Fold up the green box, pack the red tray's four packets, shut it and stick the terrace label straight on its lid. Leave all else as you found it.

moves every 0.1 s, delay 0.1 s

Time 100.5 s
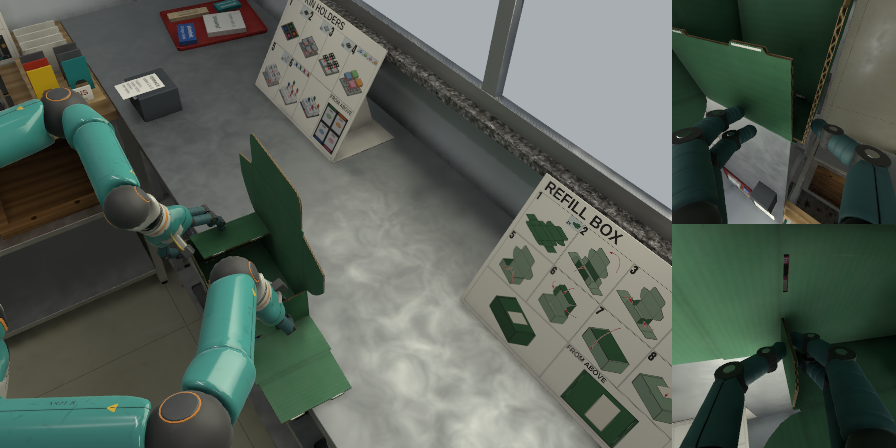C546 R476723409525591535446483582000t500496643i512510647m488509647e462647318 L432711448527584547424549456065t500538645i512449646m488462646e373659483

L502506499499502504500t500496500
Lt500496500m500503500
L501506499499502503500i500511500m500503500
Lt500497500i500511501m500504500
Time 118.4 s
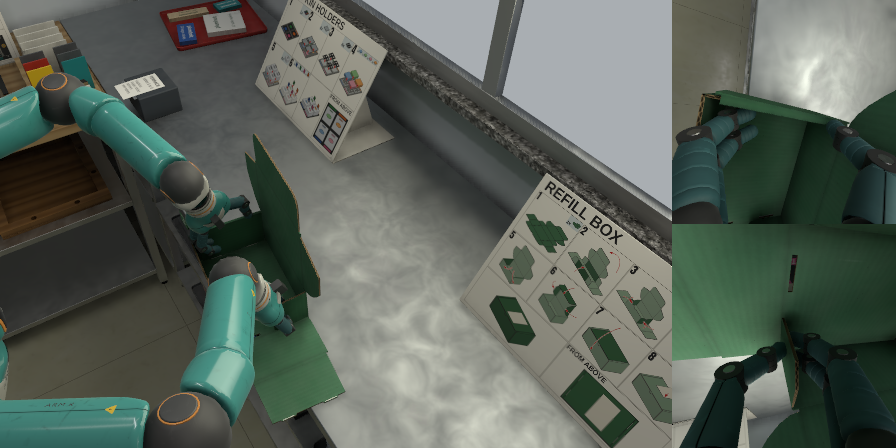C546 R476723408524591534446484582000t500496644i512510647m488509647e462647318 L446712455515591538574464557077t500556644i512462646m488463646e378647477

L496524504i500499500
Li500499500
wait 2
R502503500t500507497i500493498m500492497 L496522503493499510500
R502497500t500501500i500499500m500499500 L496521503492499512500
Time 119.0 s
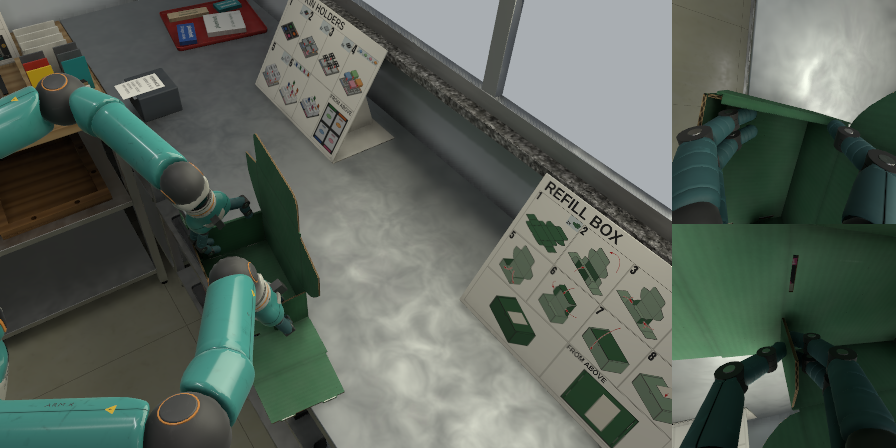C546 R476723408524591534446484582000t500496644i512510647m488509647e462647318 L446712455515591538574464557078t500557643i512462646m488462646e378648477

R502490501t500499500i500502500m500501500 L496520503492499513500
R501483501t500500499i500500499m500499499 L496520503492499513500t500485502i500496500m500496500
R501472502t500499499i500501499m500500499e497482497 L497520501t500482502
R501472502t500498499i500502499m500501499e497482497 Lt500479502m500496500
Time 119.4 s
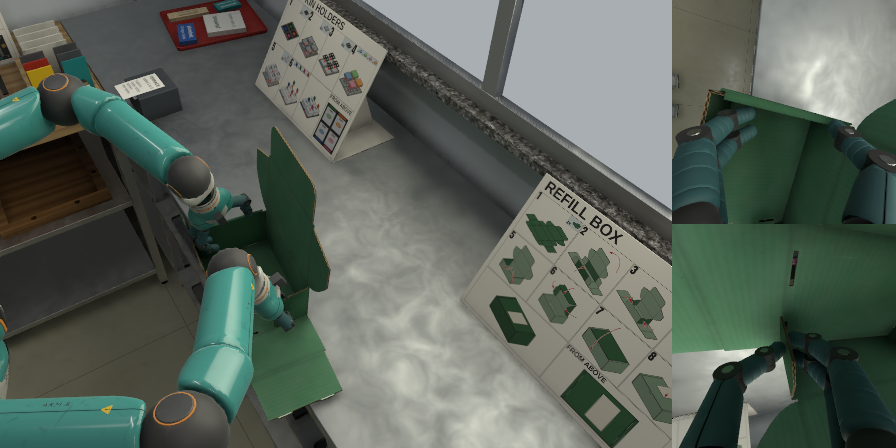C546 R476717408524591533446484583001t500494644i512512647m488512648e461645317 L445711455509593536575470559080t500558643i512460646m488461646e379647476

R502484502t500487500i500511500m500511499e499492498 L497522501t500476502
Rt500480501i500513500m500513499e500501499 Lt500474502e504514499
R502501501t500485501i500510500 Lt500471502
R502501503t500492501m500505500 L503502502500500500500t500468501
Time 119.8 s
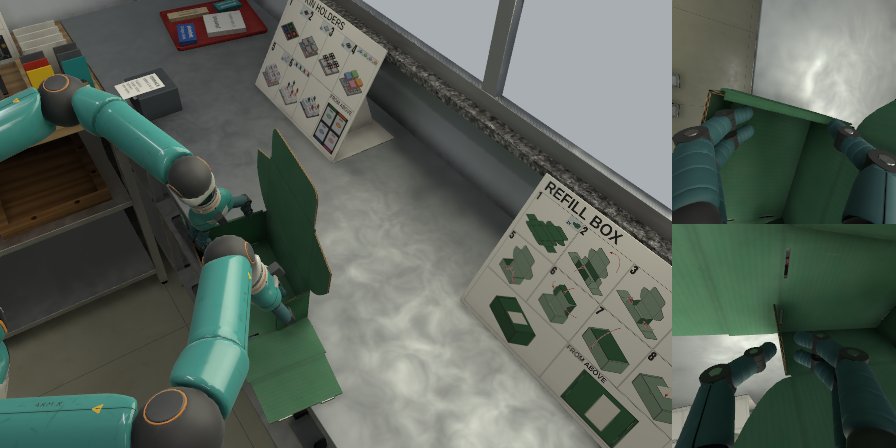C546 R476711408524591533446484583025t500479645i512521647m488521646e461641317 L446711455509593536576470558081t500556644i512458646m488458646e379648476

R501507501i500501500 Lt500468500
Lt500473499
R500500500 L497508500496499505500
Lt500485498
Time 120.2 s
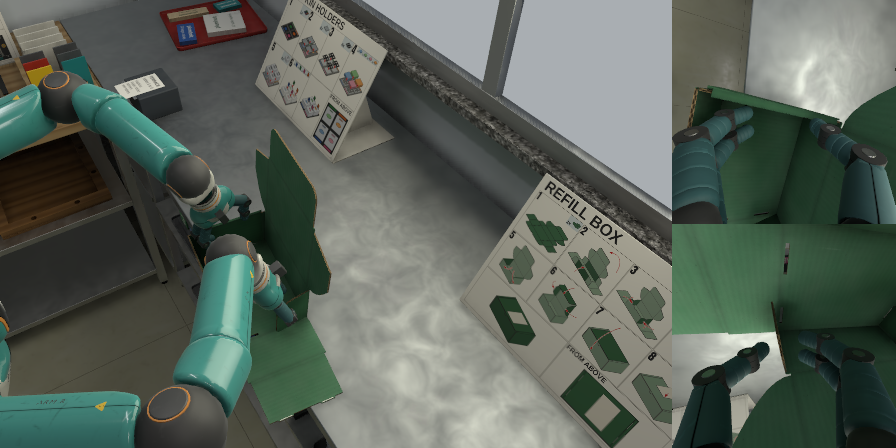C546 R476711408524591533446484583032t500475645i512524646m488524646e461641317 L447709455512592538575466557061t500536646i512458646m488458646e379646476

Lt500489498
R500501501 L496512500496499504500t500490498
R499496500500500501500 L492521499492499509500t500492498
R497489499t500498500i500502500m500502500 L488530499489498514500t500493499
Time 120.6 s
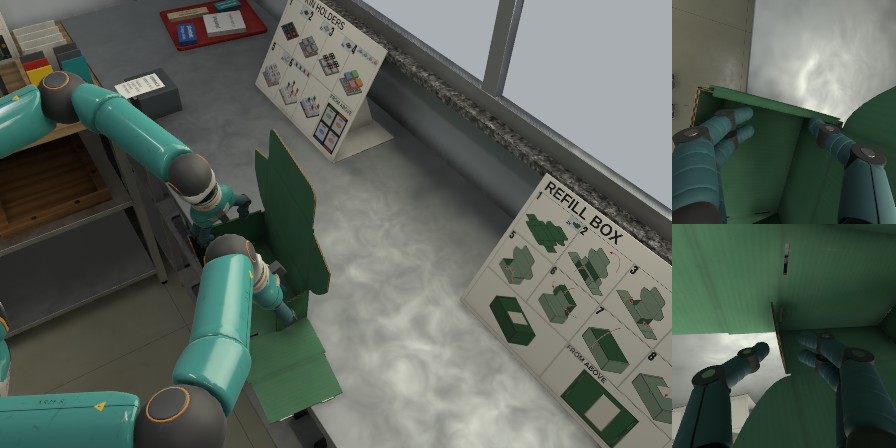C546 R476711408524591533446484583032t500475645i512524646m488524646e461641317 L447709455511592537575468558062t500537646i512458646m488458646e379646476

R491482496499502500500 L489532499491499513500t500492499
R482479493499504500500t500496500i500504500m500504500 L492532501493499510500t500488500
R502502503500500500500 L502502502500500500500t500485501
Rt500498500m500502500 L503502502t500483501
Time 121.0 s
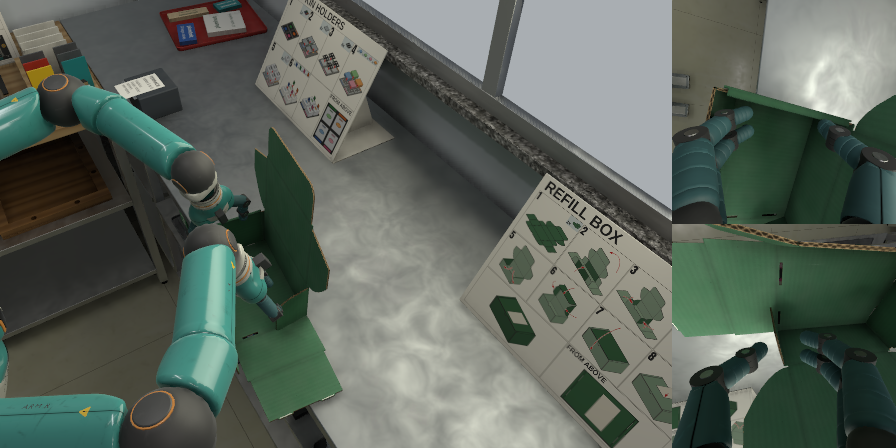C546 R470703406525591532448484584037t500472645i512526647m488526647e460637314 L445710454506594534576474560071t500546644i512458646m488458646e380647475

Lt500487501
R500498499500500500500 L499502500t500506500
R499500498 Lt500511500
Lt500512500
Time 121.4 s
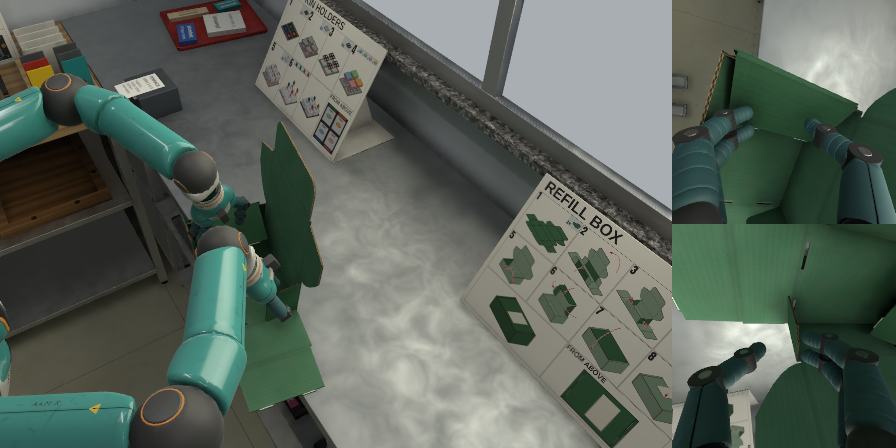C546 R474706407524592532447484583039t500471645i512528647m488527647e460639315 L446710455506594534576474559059t500534646i512458646m488458646e380647475

Li500499501
hold
hold
hold
R500501505500503501500t500499500i500501500m500501500 L500496500
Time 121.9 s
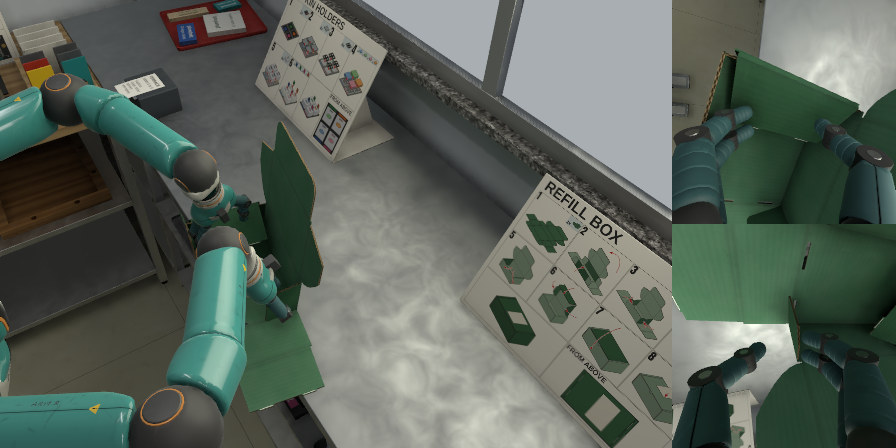C546 R474707407524592532447484583039t500471645i512528647m488527647e460639315 L446710455505594533576475560068t500543646i512458647m488458646e380647475

R499502510500507501500t500500501i500499500m500499500 L500489501
R498504514500510501500t500504499i500497499m500497499 L498482504499496498500
R499507515500510502500t500503500i500497500m500498500 L495479505497490494500t500502500i500499500m500498500
R499512511500507502500t500503499m500498500 L491481508493479489500
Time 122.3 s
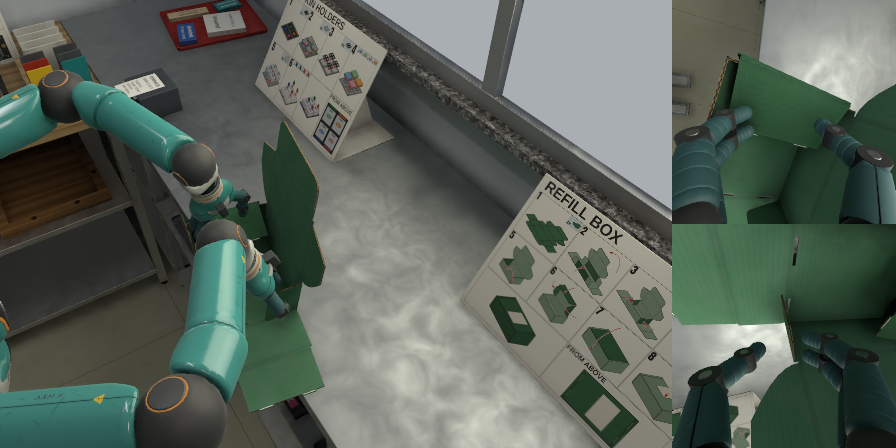C546 R474707411525592530455484588039t500472646i512527646m488527646e461639320 L445706455505594533575474561068t500543646i512457647m488458646e379645476

R500517505500504501500t500500501 L488485510490469484500t500503500i500497499m500497500
R500520501e501506505 L485489512487462482500e469498526
R500518501 L485491511485458481500t500503500i500497500m500497500e467498525
R500514500 L486494509485456483500i500498500
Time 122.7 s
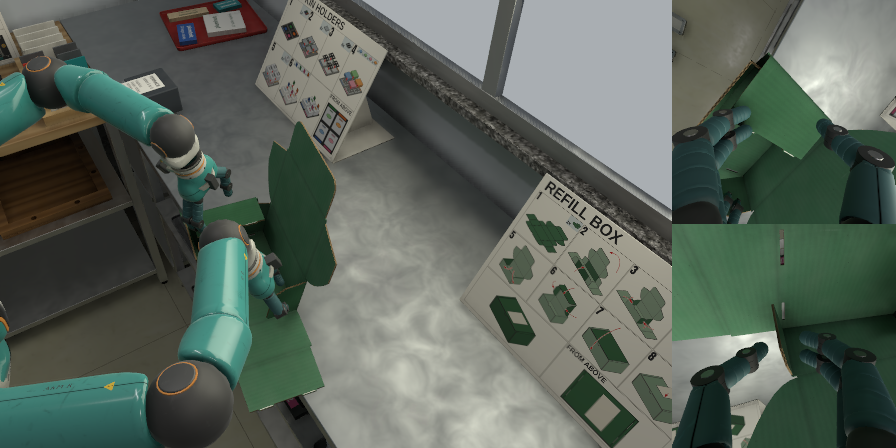C546 R474714414526592528462483591035t500473646i512525647m488525646e461642325 L441698459514596524537473589073t500545646i512455647m488456646e369643485

R500511500t500505499i500496500m500496500 L488496505486455485500t500503500i500498500m500497500
R500505500t500506499i500495500 L491498502487454487500t500502500m500498500
Rt500510499i500492500m500492500 L494499499488454489500t500502500i500498500m500498500
Rt500501500i500499500m500499500 L495501497488453489500e495502503
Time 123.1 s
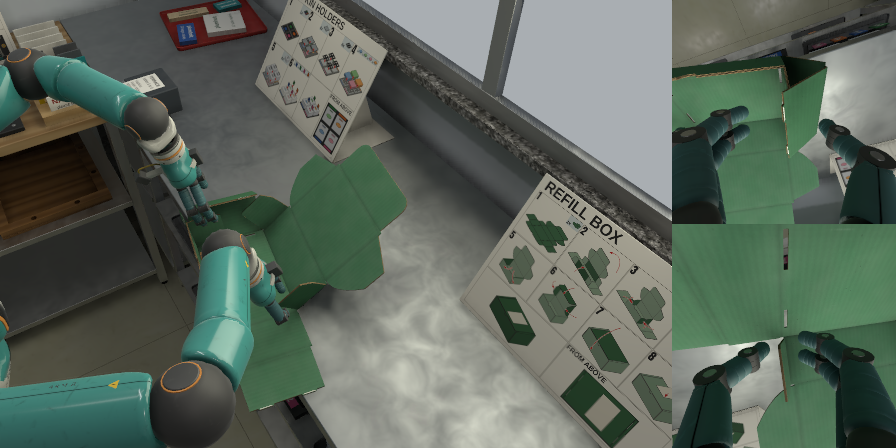C546 R474718414526592528462483591029t500477645i512522647m488523646e461644325 L436696461524596516469492595078t500548646i512453647m488453646e359644492

Rt500504499i500497499m500497499 L495502496488453490500e495501503
Rt500504500i500495500m500496500 L494505494487454494500
Rt500504500i500496500 L493509492485456500500
Rt500503501i500496501 L494516490484462505500
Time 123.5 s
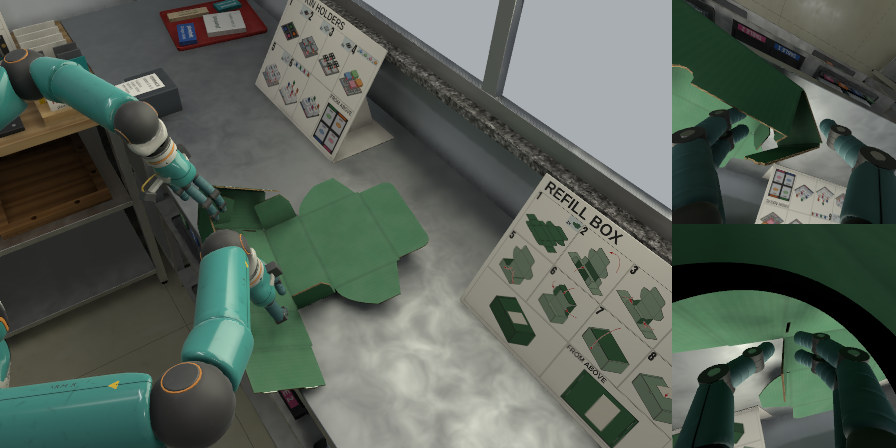C546 R474718414526592528462483591019t500482645i512518646m488519646e461644325 L434697460526595516416514553080t500549646i512452647m488452646e357645493

Rt500504500i500495500m500496500 L494521490486470509500
Rt500504500i500495500m500496500 L496520493491481508500
Rt500505500i500494500m500496500 L498514496496491504500
Rt500504500i500495500m500496500 L499507498
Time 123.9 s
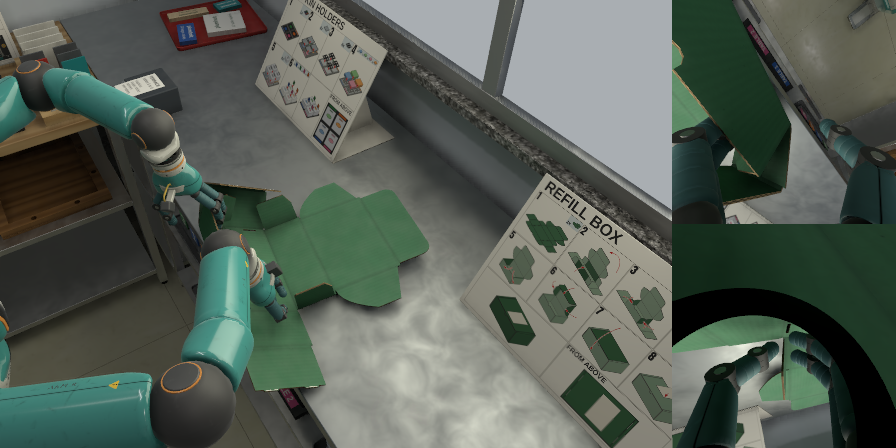C546 R474718414526592528462483591010t500487645i512513647m488514646e461644325 L431704456511599506401511509080t500549646i512452647m488452646e361650492

Rt500504500i500495500m500496500
Rt500504500i500494500m500495500 L500501500
Rt500504500m500495500
Rm500495500
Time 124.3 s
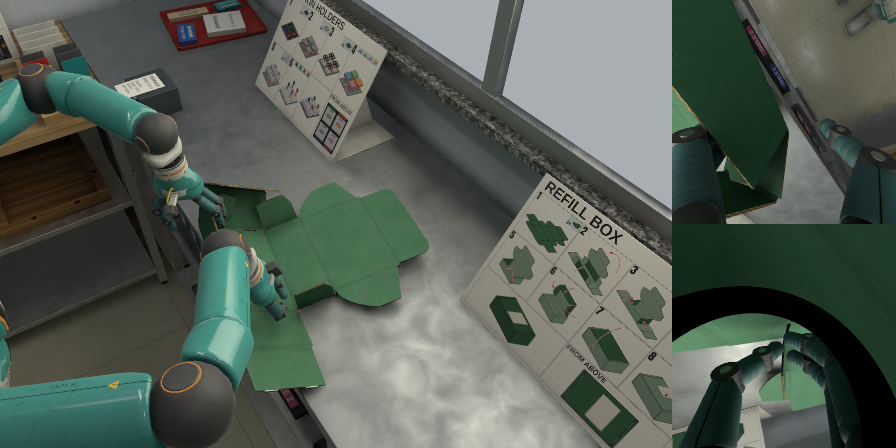C546 R474718414526592528462483591000t500491645i512507647m488509646e461644325 L431706455510599505401510506080t500549646i512452647m488452646e361651492

Ri500498499m500499499
R499500500t500505498i500495498m500496499 L499499500
R498499499t500509496i500492496m500494497
R498498499t500510495i500492496m500493497
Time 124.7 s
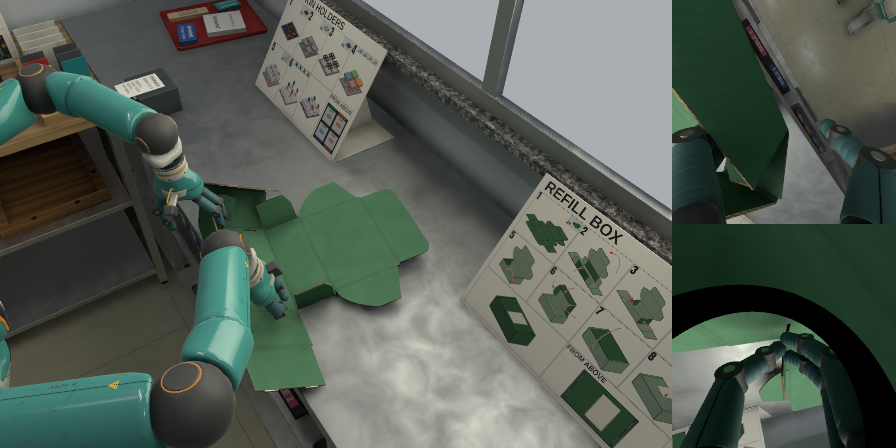C546 R474718414526592528462483591000t500494645i512504647m488506646e461644325 L431706455510599505401510506080t500549646i512452647m488452646e361651492

Rt500505498i500495498m500497499
Rt500501499i500499499m500501500
Rt500501500
hold
Rt500498500i500501500m500502500
Rt500488501i500511501m500511501
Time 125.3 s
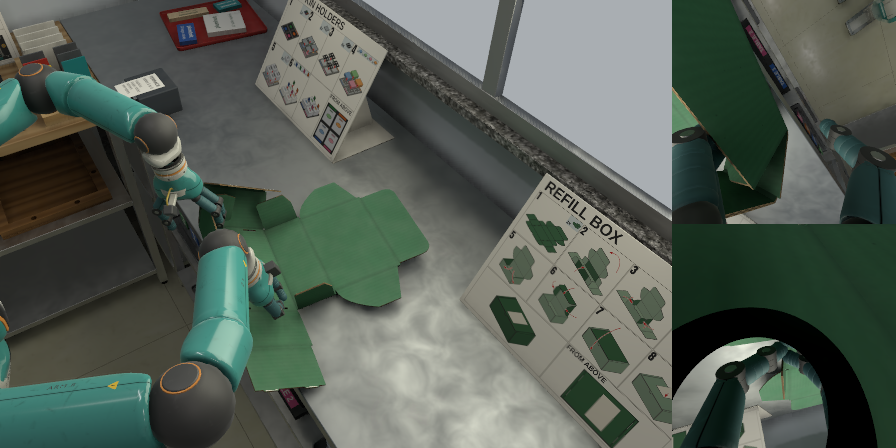C546 R473718413526592528462483591000t500495645i512504646m488506646e461644325 L430706455510599505401510506080t500549646i512452647m488452646e361651492

Rt500485500i500520501m500518501
Rt500480501m500519501
Rt500486500i500515500
hold
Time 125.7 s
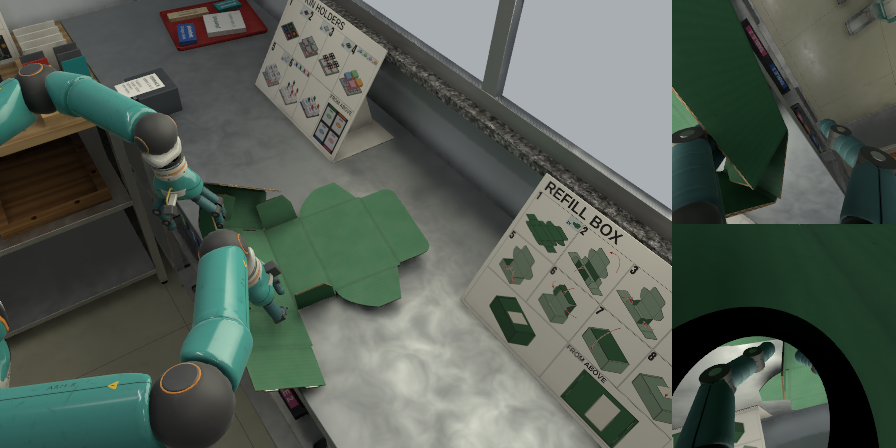C546 R473718413526592528462483591026t500478646i512521647m488522647e461644325 L430706455510599505401510506080t500549646i512452647m488452646e361651492

hold
hold
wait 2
L501502499
L502505499499499500500
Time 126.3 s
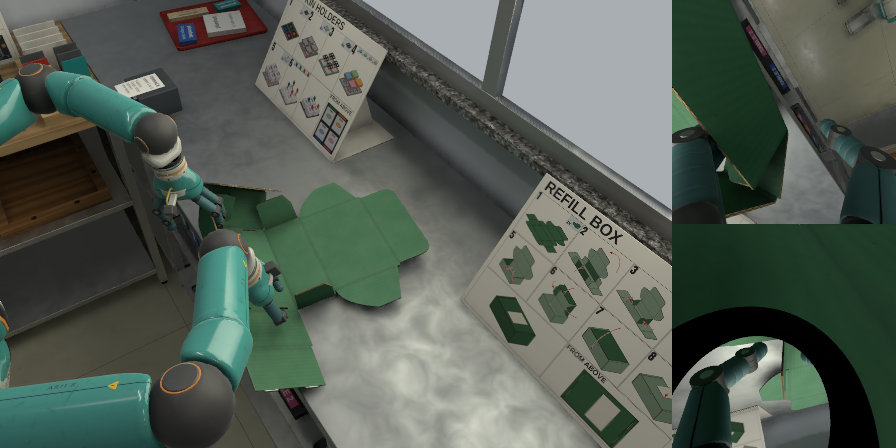C546 R473718413526592528462483591037t500473645i512527647m488527647e461644325 L430706455510599505401510506080t500549646i512452647m488452646e361651492

L505510498498498501500
L507515498498498501500
L506518497498498500500e505507497
L504519496499498500500
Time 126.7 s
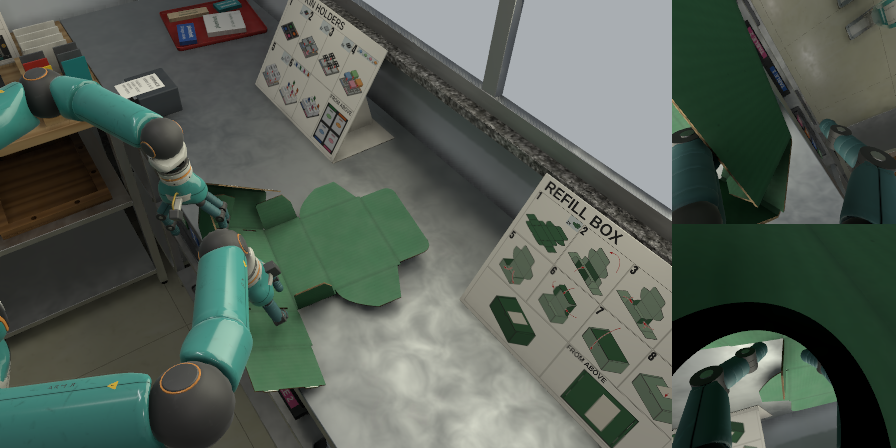C546 R473718413526592528462483591037t500473645i512527647m488527647e461644325 L432710454509600503400509504080t500549646i512452647m488452646e363654491

R502500501 L502518496499497501500
R506499502500500501500 L500519496499497501500
R512498504500500503500 L499519496499498501500
R517497506500500504500 L497519496
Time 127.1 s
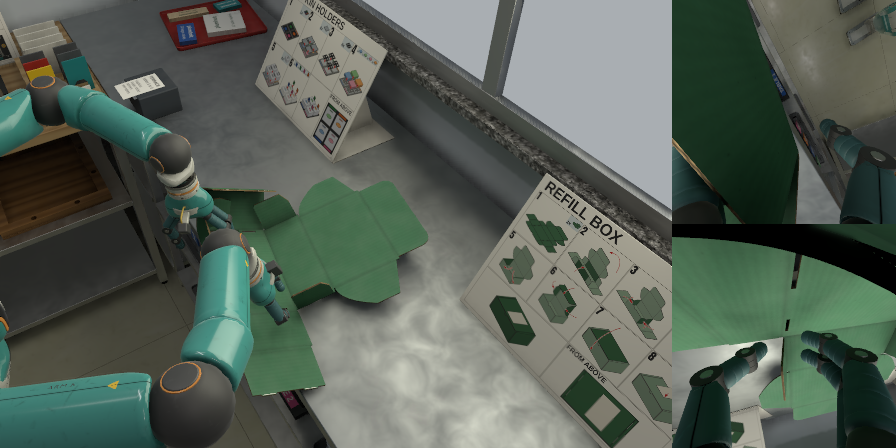C546 R474717414525592528462483591037t500473645i512527647m488527647e461644325 L433718453508600502400508500080t500549646i512452647m488452646e364657490

R520497507500499504500 L497518497500500501500
R521497507500499505500 L497517498500500501500
R517497506500500504500 L498512498
R512498504500500503500 L499508499
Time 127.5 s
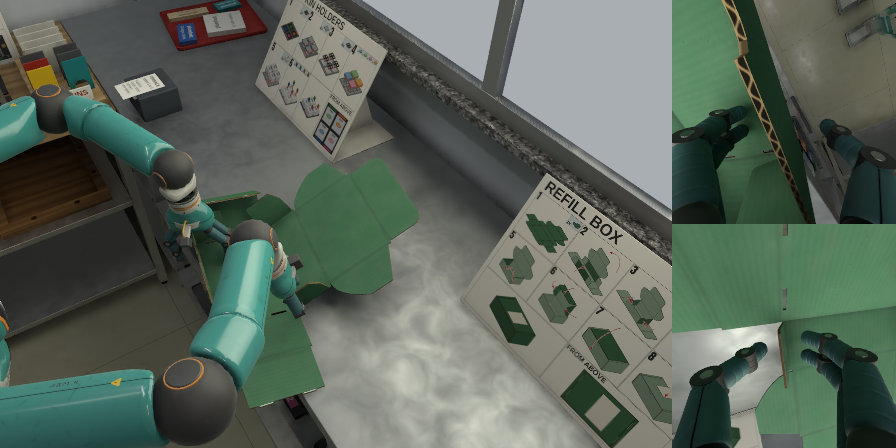C546 R482716417519594528462480590037t500473645i512527647m488527647e461645328 L432726451506600502400506500080t500549646i512452647m488452646e365662489

R507499502
hold
L500502500500500501500
hold
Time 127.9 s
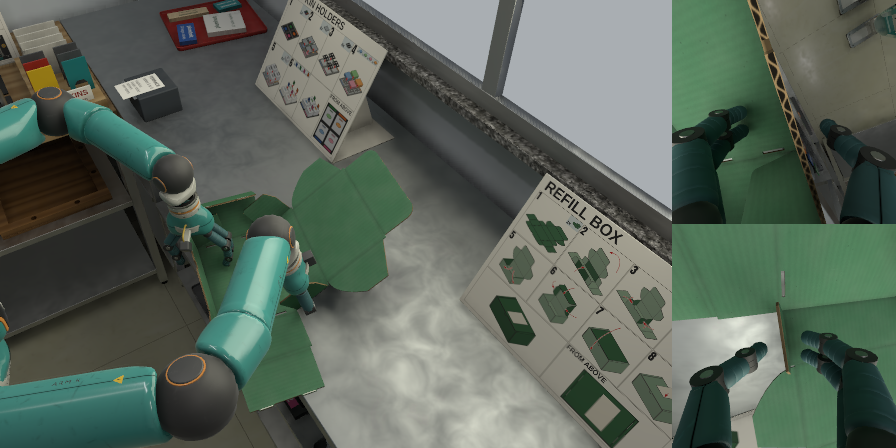C546 R485716418516594528463479590037t500473645i512527647m488527647e461646329 L432728451507600501400507499080t500549646i512452646m488452646e364663489

hold
R499499500
R496499499500500499500t500502500i500498500m500498500
Rt500505500i500495500m500494500
R499500499
Rt500505500i500495500m500494500
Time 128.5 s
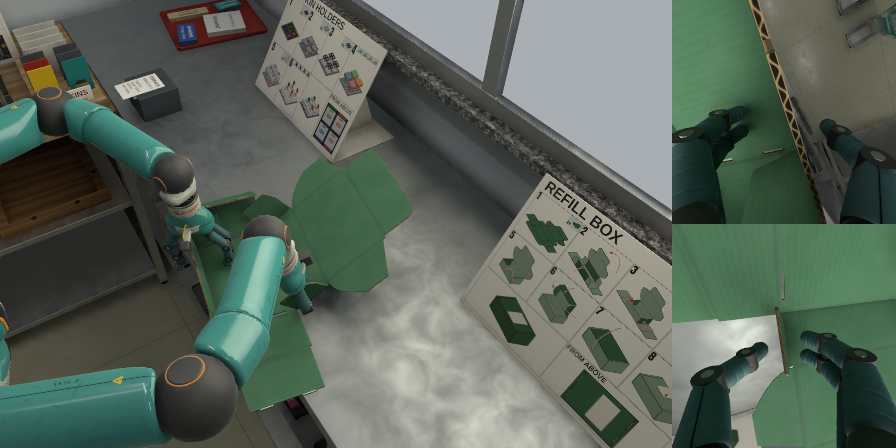C546 R484715417517594528462480590034t500474645i512525647m488525647e461646329 L432728451507600501400507499080t500549646i512452646m488452646e364663489

Rt500505500i500494500m500494500
Rt500505500m500494500 Li500499501
Rt500505500i500494500m500494500
Rt500505500i500494500m500494500
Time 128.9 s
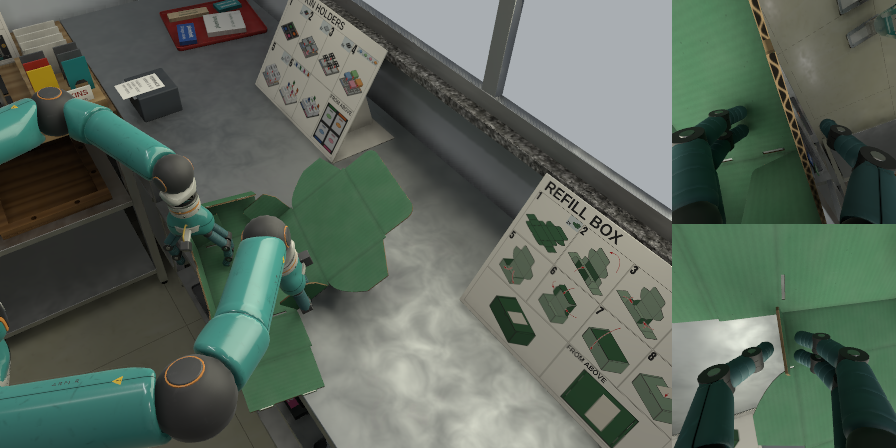C546 R484715417517594528462480590021t500481645i512519647m488518647e461646329 L432728451507600501400507499080t500549646i512452646m488452646e364663489

Rt500505500i500494500m500494500
Rt500505500i500494500m500494500
Rt500505500i500494500m500494500
Rt500505500i500494500m500494500
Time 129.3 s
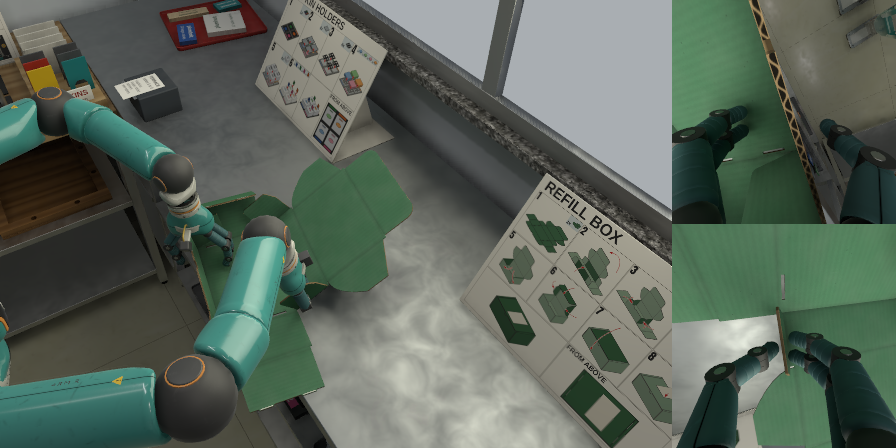C546 R484715417517594528462480590008t500486645i512512647m488511647e461646329 L432728451507600501400507499080t500549646i512452647m488452646e364663489

Rt500505500i500494499m500494499
Rt500501499i500498499m500497498
R500500500t500506497i500496498m500494497
Rt500510494i500494496m500490495
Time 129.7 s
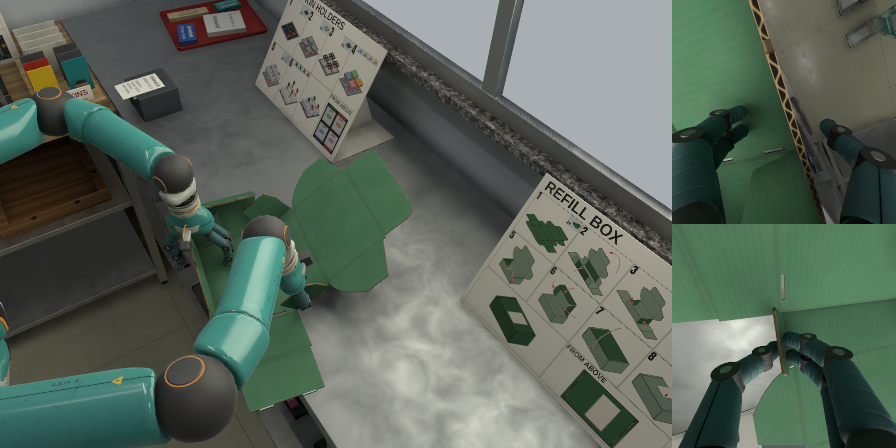C546 R484715417517594528462480590001t500490646i512507647m488508648e461646329 L432728451507600501400507499080t500549646i512452647m488452646e364663489

Rt500512494i500492496m500489495
Rm500489495 Li500498500
Rm500489495
hold
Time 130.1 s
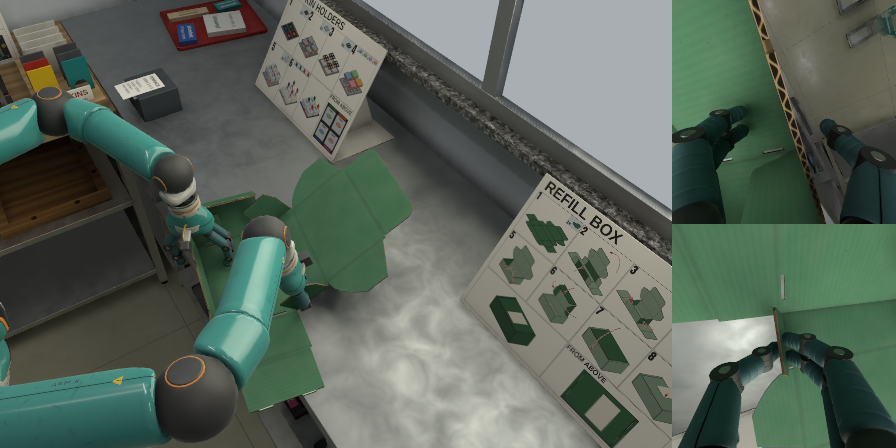C546 R484715417517594528462480590000t500491645i512505645m488507647e461646329 L432728451507600501400507499080t500549646i512452647m488452646e364663489

hold
Li500499500
hold
R501499500
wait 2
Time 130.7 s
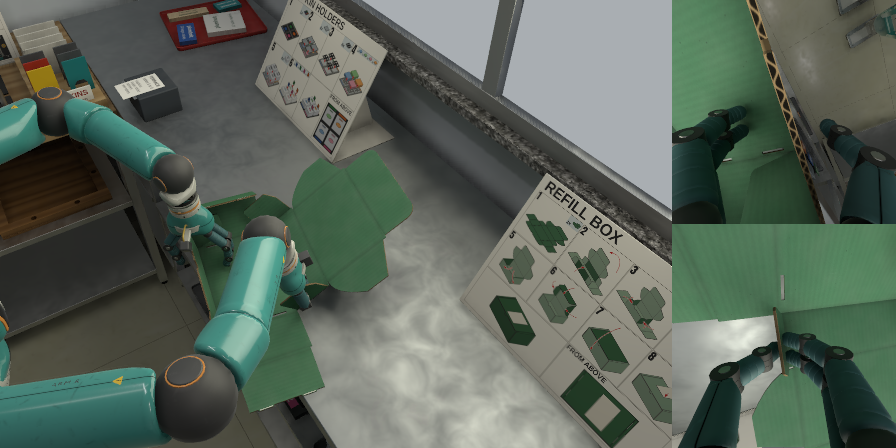C546 R484715417517594528462480590000t500491645i512505645m488507647e461646329 L432728451507600501400507499081t500549646i512451646m488452646e364663489

R497498500 L498500503
R495498499 L496498507500500502500
R494498499500500499500 L494497512
R495499499 L493499515499499502500i500501500
